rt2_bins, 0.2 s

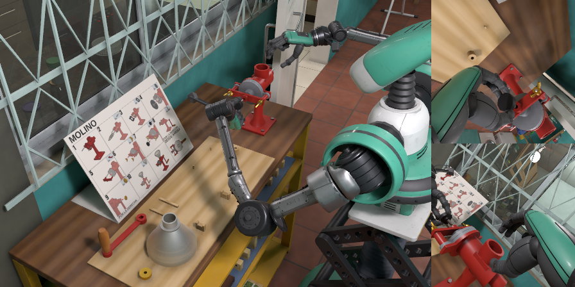R 517 -177 284, 46 39 -80, 61 52 60, 50, tips 15 15 124, 24 79 125, 6 80 125, -10 40 66, -21 39 59. L 540 23 189, 15 -99 -2, -16 -5 99, 28, tips 15 -23 124, 24 -67 126, 7 -66 125, -10 -43 56, -22 -42 51. Base. Camera -166 1081 1024, 47 -63 -62, -80 -60 0

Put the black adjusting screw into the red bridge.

0 128 128 128 128 128 128 122 128 128 128 128 128 128 128 128 128 128 128 128 128 128 128 128 125 127 134 128 134 219 128 128 128 128 128 128 128 128 128 128 128 128 128 128 128 128 128 128
